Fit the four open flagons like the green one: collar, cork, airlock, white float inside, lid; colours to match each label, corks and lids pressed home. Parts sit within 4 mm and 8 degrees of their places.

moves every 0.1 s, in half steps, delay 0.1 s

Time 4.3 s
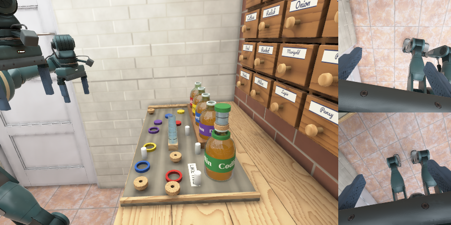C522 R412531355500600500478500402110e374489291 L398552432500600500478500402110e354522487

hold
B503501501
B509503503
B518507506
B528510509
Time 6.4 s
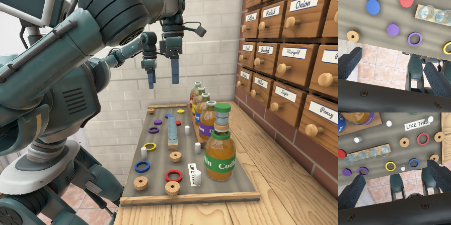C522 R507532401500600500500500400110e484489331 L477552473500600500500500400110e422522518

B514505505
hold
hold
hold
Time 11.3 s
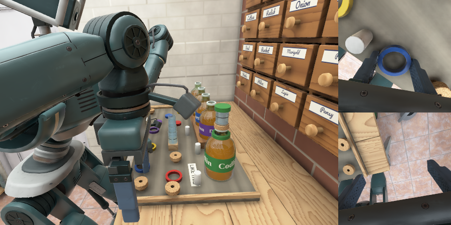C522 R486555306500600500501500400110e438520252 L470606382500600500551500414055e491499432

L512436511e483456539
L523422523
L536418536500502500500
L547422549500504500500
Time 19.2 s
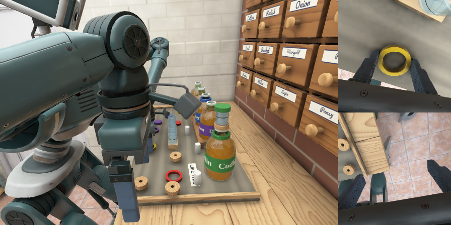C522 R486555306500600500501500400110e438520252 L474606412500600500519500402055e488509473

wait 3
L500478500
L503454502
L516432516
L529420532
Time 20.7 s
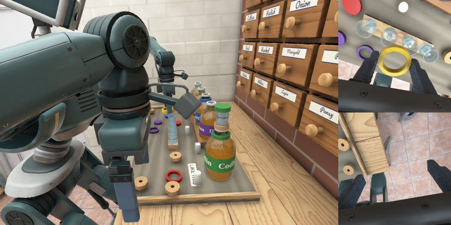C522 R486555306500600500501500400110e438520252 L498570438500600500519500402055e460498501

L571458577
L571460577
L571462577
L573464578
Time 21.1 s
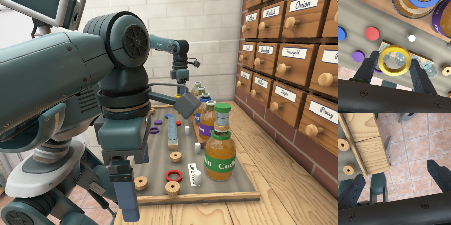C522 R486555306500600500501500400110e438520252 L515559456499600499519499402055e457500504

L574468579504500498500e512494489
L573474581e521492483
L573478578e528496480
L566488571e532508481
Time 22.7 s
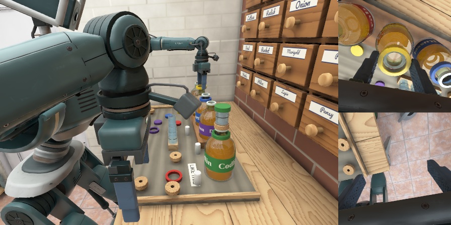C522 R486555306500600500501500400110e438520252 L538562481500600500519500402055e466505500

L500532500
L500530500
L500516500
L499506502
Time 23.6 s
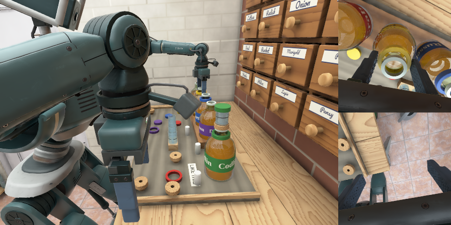C522 R486555306500600500501500400110e438520252 L539568481500600500519500402067e466508500

hold
L500488500
L500472500
L495456497
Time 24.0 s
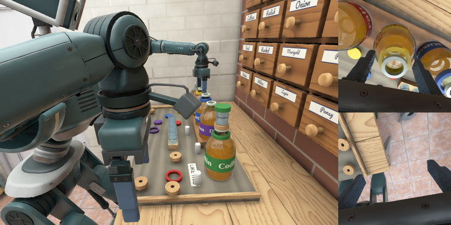C522 R486555306500600500501500400110e438520252 L538565481500600500519500402067e466507500

L487450494
L465464484499502502500
L439488469499504502500e459492525
L419512460499506502503e449500533
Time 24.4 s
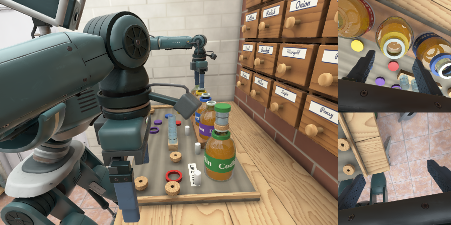C522 R486555306500600500501500400110e438520252 L529558476500600500517500401069e461504503

L409524456498508503500
L408534454497508505500
L409540456498508506500
L411544457499508504500
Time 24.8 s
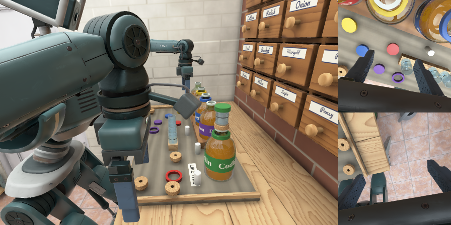C522 R486555306500600500501500400110e438520252 L512565468497600500512500401070e451508510

L413548458499508504500e464518521
L414552459498508503500e469522518
L417556458498506503500e478534514
L419562460499506504500e483538515
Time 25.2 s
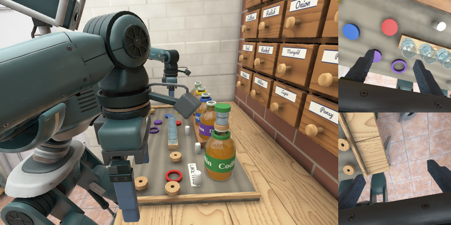C522 R486555306500600500501500400110e438520252 L491577459495600500506500400070e445513514

L424566463499508504500e489526509
L430568467498506503500e495528504
L440568471499504502500e499532504
L454562479499502502500
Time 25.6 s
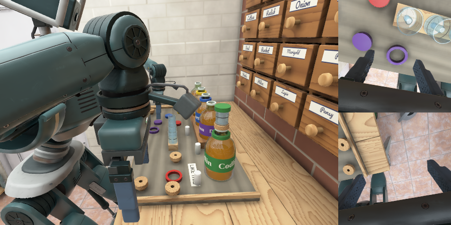C522 R486555306500600500501500400110e438520252 L478590453494600500502500400070e443520515

L471544485
L486524493
hold
L500502500
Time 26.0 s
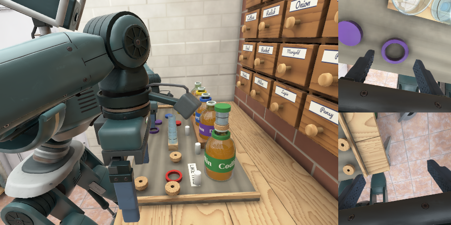C522 R486555306500600500501500400110e438520252 L474597451493600500502500400070e444522515

hold
hold
L500520500
L500540500e512518496
L497544501e509524497
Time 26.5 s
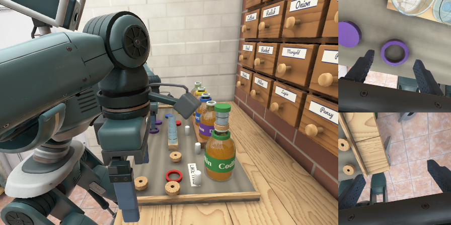C522 R486555306500600500501500400110e438520252 L475601451493600500502500400070e446524515

L498534499500502500500
L500520500
hold
hold
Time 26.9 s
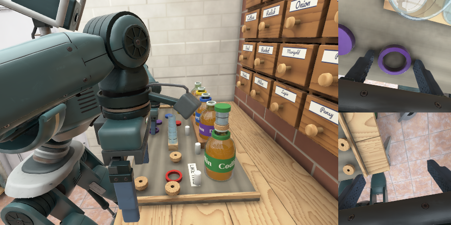C522 R486555306500600500501500400110e438520252 L474606451493600500501500400070e447526514

L500500500500500500481
hold
hold
hold
hold
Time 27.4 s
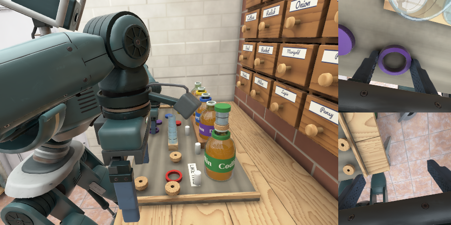C522 R486555306500600500501500400110e438520252 L474606451493600500501500400055e447526514

hold
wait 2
L500480500
L503460499
L513436495
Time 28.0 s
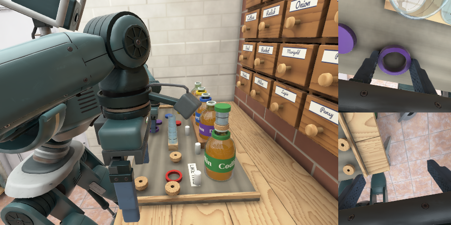C522 R486555306500600500501500400110e438520252 L475602451493600500501500400055e446525515

L528422487
L544416481
L557418476
L565424472e553456471
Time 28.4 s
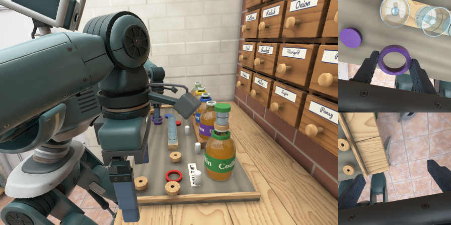C522 R486555306500600500501500400110e438520252 L483584447493600500501500400055e451519512

L571430471500498500500e555454465
L576434469e557460459
L580438467e555462455
L581444466
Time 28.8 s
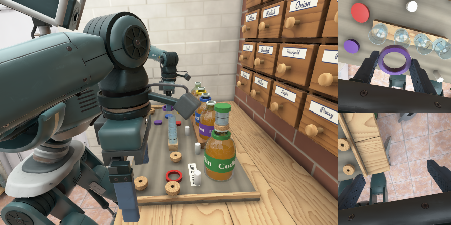C522 R486555306500600500501500400110e438520252 L499570440492600500502500400055e463510504

L583448467
L584452465
L587454465501500498500
L588458463
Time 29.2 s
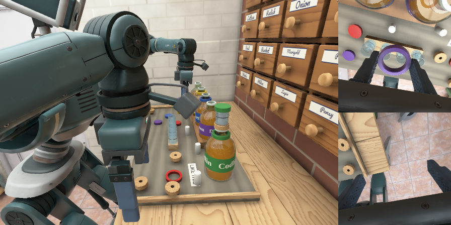C522 R486555306500600500501500400110e438520252 L516559433492600500501500400055e474504492

L591464462e548480429
L587474465
L580480467
L559492477
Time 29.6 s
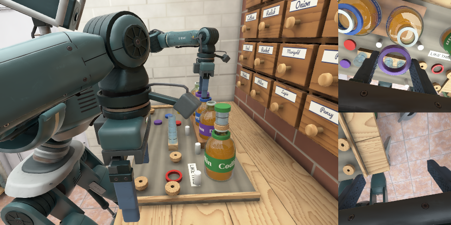C522 R486555306500600500501500400110e438520252 L536552424492600500501500400055e484502476

L536500486
L518504495
hold
L500500500
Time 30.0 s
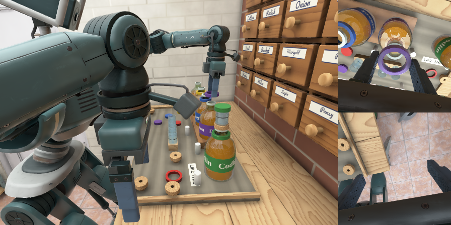C522 R486555306500600500501500400110e438520252 L539553422493600500501500400055e487503471

hold
hold
hold
L500520500
L498538499
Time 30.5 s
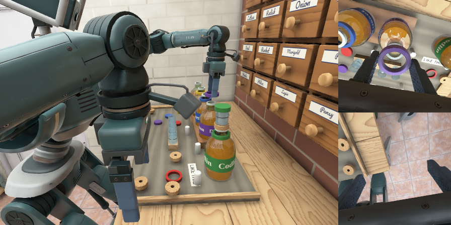C522 R486555306500600500501500400110e438520252 L539553422493600500501500400055e487503471

L497540501
L499532502
L500530500
L500534500
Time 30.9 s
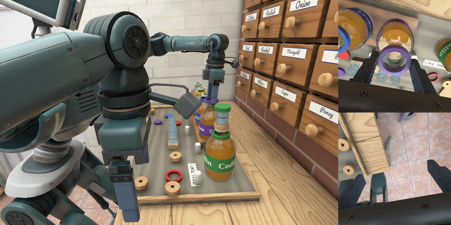C522 R486555306500600500501500400110e438520252 L539561422493600500501500400055e488507473

L500534500
L500528500
L500518500
L500506500
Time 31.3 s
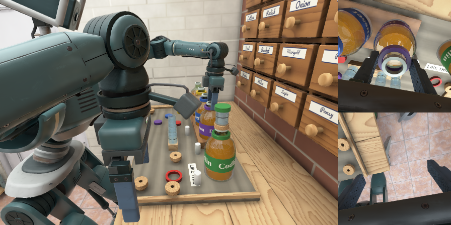C522 R486555306500600500501500400110e438520252 L539567422493600500502500400055e488509473

hold
hold
L500500500501500498512
hold
hold
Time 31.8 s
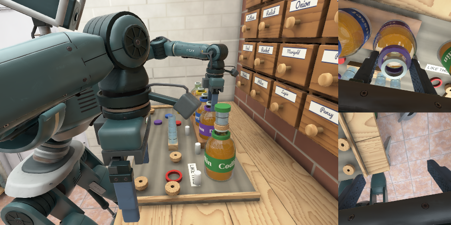C522 R486555306500600500501500400110e438520252 L539567422493600500502500400063e488509473

L500500500
L500490500
L500472500
L496452495e494472494
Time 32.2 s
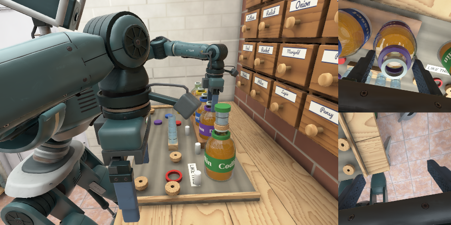C522 R486555306500600500501500400110e438520252 L539566422493600500502500400067e488508473

L492440487
L478448468500492500500
L461476440498482499500
L447506421499474497503
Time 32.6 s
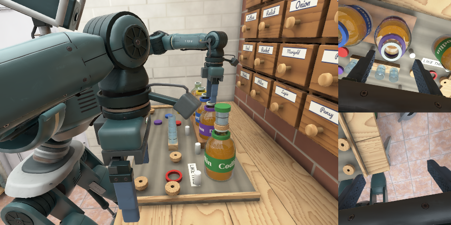C522 R486555306500600500501500400110e438520252 L536555418494600500506500400067e487502471

L443524416499470497500
L442536418499468497500e509492470
L443544420499468497500e511492462
L445550424501468498500
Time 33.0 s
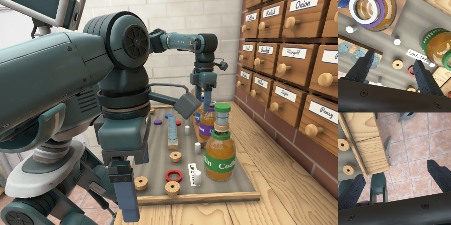C522 R486555306500600500501500400110e438520252 L522562398497600499530500405070e489501464

L447554425499470497500
L448560426499470497500
L449562429499472497500
L452566431501474498500
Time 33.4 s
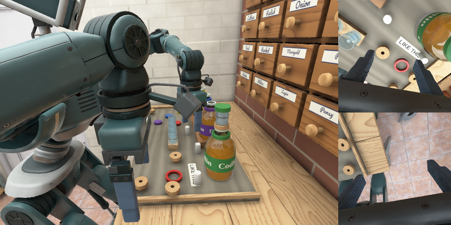C522 R486555306500600500501500400110e438520252 L512573384499600499548500412070e492503453

L454570435500474500500
L457572442498478499500e509518436
L462574450499484497500e507522440
L473562462501490498500
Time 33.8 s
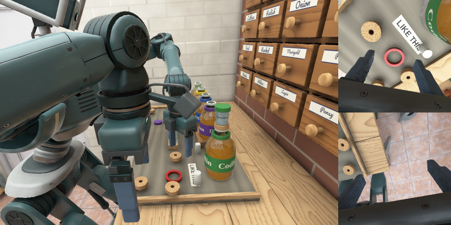C522 R486555306500600500501500400110e438520252 L502588372500600500563500422070e494507439

L482544476
L492524490
L498510496
hold
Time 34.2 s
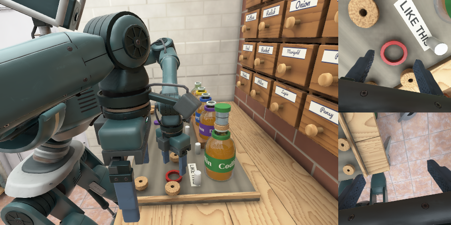C522 R486555306500600500501500400110e438520252 L499597367500600501565500424070e495511435

L500500500
hold
L500510500
L498530499
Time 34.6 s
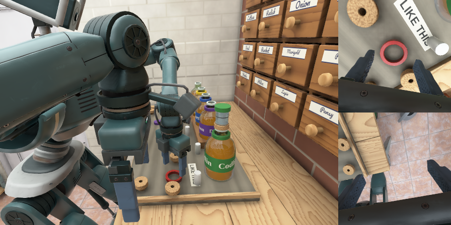C522 R486555306500600500501500400110e438520252 L499598367500600500565500424070e495512435

L497542501
L497540501
L500526500
L500514500
